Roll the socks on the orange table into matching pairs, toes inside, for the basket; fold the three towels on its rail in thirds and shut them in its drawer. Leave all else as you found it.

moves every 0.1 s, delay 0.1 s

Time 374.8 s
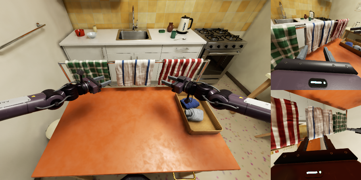C546 R547606377438526574423500436054e626555265 L457606378562526574577500436055e378551269 E500546

R500519499e499521503 L500519499e501521503
R499521499e498522504 L500521499e501522504
R500521499e499522503 L500521499e502521503
R500521499e499522503 L500521499e501522503
R500520499e499522502 L500520499e501522502
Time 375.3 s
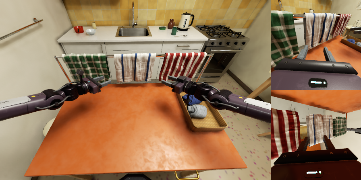C546 R547606377438526574423500436054e626555265 L457606378562526574577500436055e378551269 E500546

R500517499e499520502 L499518498e501519502
R500517498e499518502 L499516499e501517502
R500515499e499516503 L500515499e501516503
R500515499e499517503 L500515499e501517502
R500513499e500519501 L501514499e500519501
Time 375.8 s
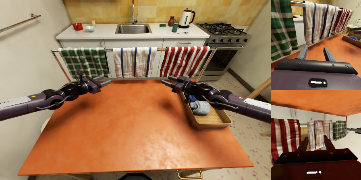C546 R547606377438526574423500436054e626555265 L457606378562526574577500436055e378551269 E500546

R500510499e500515501 L500510498e500515500
R500504499e499507502 L500503498
R500500498
L500500499
hold
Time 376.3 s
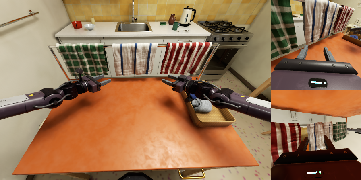C546 R548604377438526574423500436054e626556265 L457604378562526574577500436055e377551269 E500546

hold
R494505508500498500497 L501506508500502500496
R489509516500496500494 L502513516500504500492
R488512520500495500500 L502516520500504500500
R488512520500495500490 L502516520500504500489
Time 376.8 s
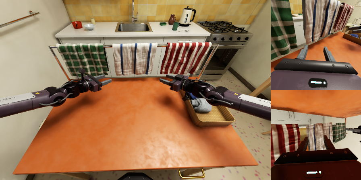C546 R544607382435526572426500433054e624557270 L458608383565526572574500433048e380552273 E500546

R488510518500496500500 L502514519500505500500
R489510517500496500495 L502513518500505500496
R489510518501495500500 L502514518500504500500
R488511519500495500496 L502515519500504500496
R488511519500496500500 L502515520500504500500
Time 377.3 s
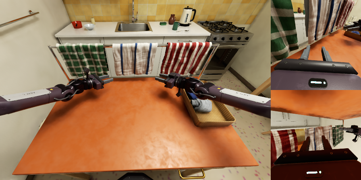C546 R538613393429526565433500426036e615561282 L459617394571526565568500427036e388557284 E500546

R489510517500496500500 L502513518500504500500
R494505509 L501508509
hold
hold
L500498498
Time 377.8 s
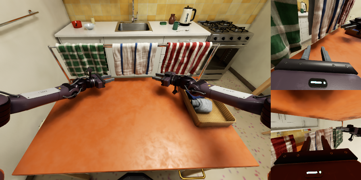C546 R534617399426526562436499423036e608564289 L460621400574526562564499423036e395563290 E500546

R500500499
hold
R500501501
R501500501
L500499498
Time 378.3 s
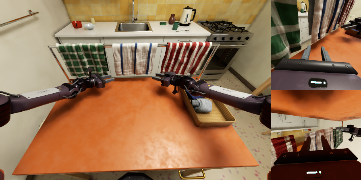C546 R534617399426526562436499423036e608564289 L460621400574526562564500424036e395563290 E500546

hold
hold
R498500506 L502500506
R497501514 L504500514
R496501516 L506501516
R496501515501500499500 L506500514
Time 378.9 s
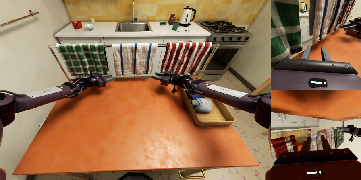C546 R534618403426526562436500423036e605566292 L461622403574526562564500423036e398564293 E500546

R495500512 L506500511
R495499509 L505499509
R495499507 L506498507501500500500
R495500506 L506499506
R495499504 L506500504
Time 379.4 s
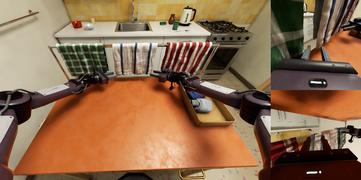C546 R531618410426526562436501423036e598568296 L464622410574526562564500423036e405568297 E500546

R494499502 L506499502
R494498501 L507498501
R493498501 L507498501
R492498501 L508499500
R492499500 L508499500
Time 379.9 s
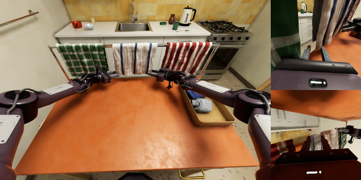C546 R528618412426526562436501423036e594568298 L467622412574526562564500423036e408569298 E500546

R492499499 L508498500
R493499499 L507498499
R495499499 L505498498
hold
hold
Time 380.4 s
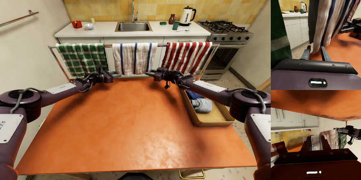C546 R524618413426526562436501423036e592569299 L471622413574526562564500424036e410569299 E500546

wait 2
R501498498
R501497497 L500498497
R501497497 L500497497
R500498497
hold
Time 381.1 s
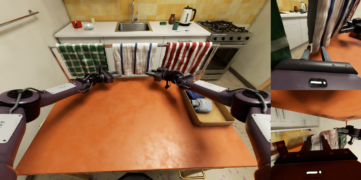C546 R524618412426526562436501423036e593568298 L471622412574525562564500423036e410569299 E500546

hold
hold
L500499498
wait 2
R500499498500500500488 L500499498500500501488
hold
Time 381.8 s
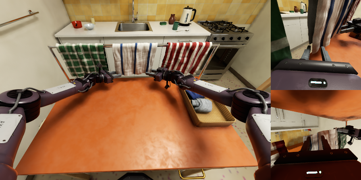C546 R524618412426526562436501423036e593568298 L471622412574526562564500423036e410569299 E500546

hold
R500498499
hold
hold
R500499498500500500488 L500498498500500500488
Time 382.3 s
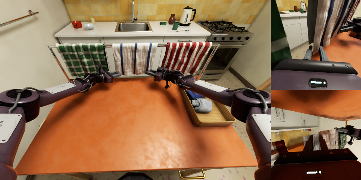C546 R524618412426526562436501423024e593568299 L471622412574526562564500423024e409568299 E500546

hold
hold
hold
L500499499
hold
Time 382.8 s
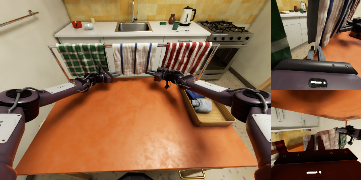C546 R524618412426526562436501423012e593568298 L471622412574526562564500423012e409568299 E500546

hold
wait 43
R500499499500500500494 L500499498500500500494
R500499499500500500494 L500499498500500500494
R500499498500500500494 L500499498500500500494
hold
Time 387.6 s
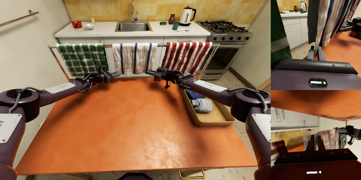C546 R524618412426526562436500423012e593568299 L471622412574526562564500423007e409568299 E500546

L500498498501500500495
R500498499500500500495
hold
R500499498
hold
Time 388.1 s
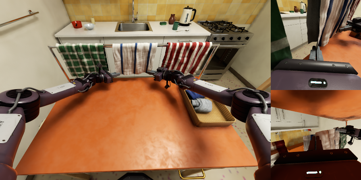C546 R524618412426526562436500423002e593568299 L471622412574526562564501423002e409568299 E500546

hold
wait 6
R500496491496501504500 L501495491495499496500
R500494483492502507500 L501491483491497493500
R501491479491503508500 L500487479490497492500
R501490479490503508500 L501486479490498491500
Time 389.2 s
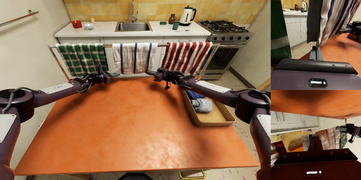C546 R524617409426526562435492425002e597568296 L471621409574526562566492425002e405566297 E500546

R501491481490502508500 L501487480490498491500
R501490483490502509500e511495492 L500487482490498492500
R501490483490503509500 L500486483490497492500
R501488483490502508500 L500485482490497492500
R501486482490502508500 L500484482490498492500e489491491
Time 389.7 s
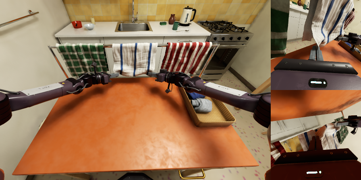C546 R525612399425526561434468432002e606565290 L471614399575526561566468432002e395561290 E500546

R500485483490503508500 L500483483490498492500
R500486484490503508500 L501483484490498492500
R500486484490502508500 L501483484490497491500
R501484485489502509500 L500482484489497490500
R501483485488503511500 L500480485488497490500
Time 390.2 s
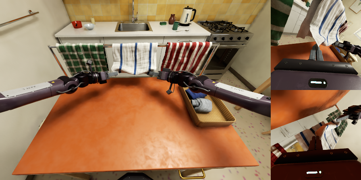C546 R525604391424526560438446443002e613562284 L471604391576526560563445444002e388557284 E500546

R500481485488503511500 L500479485488497489500
R500481485488503511500 L500478486488497489500
R500479486488503511500 L500478486488497489500
R500478486488503511500 L500476486488497489500
R500475486488503511500 L500475486488497488500
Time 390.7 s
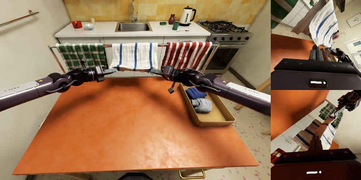C546 R525594383422523558448423462002e618561278 L471593383577524559552423463002e382555277 E500546

R501474486487503511500 L500474486488497489500
R501473487487503511500 L500474487488497489500
R500472487488502511500e505492493 L500472488488498489500e496493492
R500471487488502511500 L500472488487498489500
R500470488487503511500 L500471488487498489500
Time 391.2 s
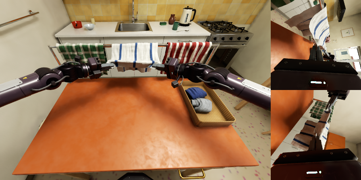C546 R525580376421521557465408485002e622558272 L471579376579521558535407486002e378552270 E500546

R500469488487503511500 L500470488487497489500
R501468488487502511500 L500469488488497489500
R501467488487502511500 L500468488488498489500
R500468490488502510500 L499470490488498490500
R500480494493501506500 L499481494492499494500
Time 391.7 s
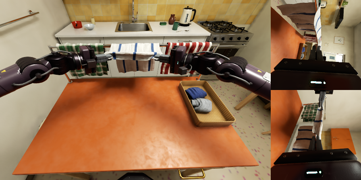C546 R525563370419518556485402510002e625555267 L471563370580518557514402510002e375550264 E500546

hold
hold
L500500499
hold
hold
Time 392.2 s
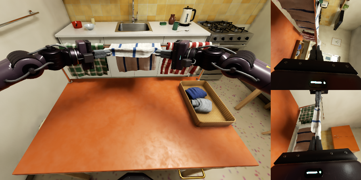C546 R525559369419517556490402517002e625554267 L471558369581518556509402518002e375550263 E500546

hold
R500499498
hold
hold
L499499498
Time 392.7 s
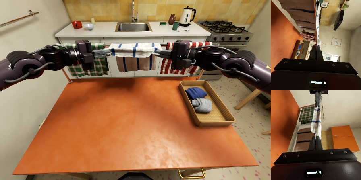C546 R525559369419517556490402516002e625554267 L471558369581518556509402517002e375550263 E500546

hold
hold
hold
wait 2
R501481500495502505500 L500481500496498495500
R502463501491503510500 L500463501491497490500
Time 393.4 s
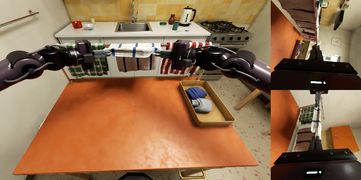C546 R525558369419517556491402518002e625554267 L471558369581517556508402519002e375550263 E500546

R502456501490502511500e497490506 L499457500490498489500e503490505
R501458501489502511500 L499458500490498489500
R501458502489503511500 L499459501489498489500
R501460502489502511500 L499460502489498489500
R501461502489502511500 L499460502490498489500
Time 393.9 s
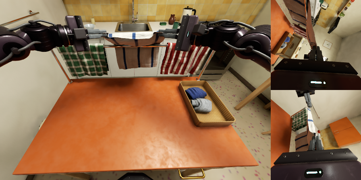C546 R526535371419512557513408537002e624550270 L471535370581512557487408538002e376546265 E500546

R501462501490502512500 L499461501490498489500
R501462501490502512500 L500462501490498488500
R502463502489501511500 L499463501490499488500e506491509
R501464502489501511500 L500464502490499489500e506490509
R500465502490501511500e492489510 L500466502490499489500e507491510
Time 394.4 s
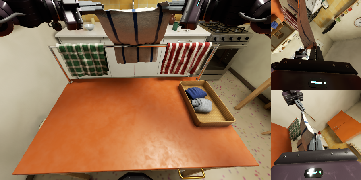C546 R526514372418506557533423554002e621546275 L470514372582505557467422554002e378542269 E500546

R500466501493501510500 L500466501492499490500
R500466501495500508500 L499466501495499492500
R501467502496500507500 L500467502497500493500
R501468502497500507500 L500468502497500493500
R501469502496500508500 L500469502496500492500
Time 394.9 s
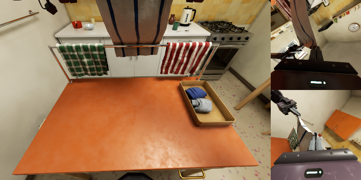C546 R526496374418499557545436563002e617541280 L470496374582499558455436562002e382537274 E500546

R501469502496500508500 L500469502496500492500
R500470502496500508500 L500470502496500493500
R500470502496500508500 L499470501496501493500
R501471502496500507500 L500472502496501492500e510489508
R501472502497500507500 L500472502497500492500
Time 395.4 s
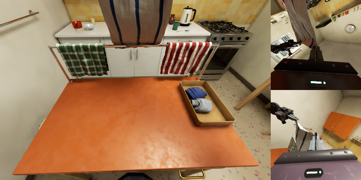C546 R526480376419492557553449568002e611536284 L470480376581492557447448567002e387532279 E500546

R500474502497499508500e489490508 L500473502497500492500
R500476502496499507500e490490506 L500476502496501493500
R501485501498500504500 L500485501
L500494499
R501499498500500501500 L500499498500500499500
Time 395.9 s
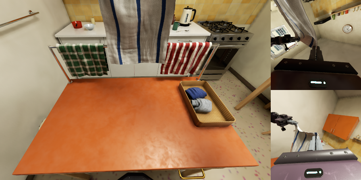C546 R527469378419486557557458571002e607531287 L470469377581486557443458571002e391528282 E500546

hold
hold
hold
hold
hold
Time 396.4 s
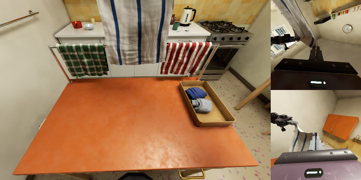C546 R527469378419486557557458571002e607531287 L470469377581486557443458571002e391528282 E500546

L500500499
hold
L500499499
hold
hold
